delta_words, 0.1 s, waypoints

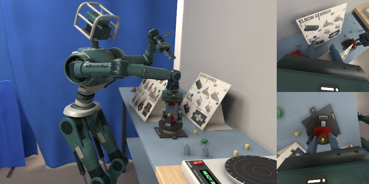R 191 467 1478, -1 100 0, -100 -1 9, 36. L 228 213 1884, 61 70 -37, -51 -1 -86, 50. Base. Camera 580, 1 23 97, 100 -3 0

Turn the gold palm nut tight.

R right 0 ccw 50 L left 1 up 1 tipaway 0 B500500500
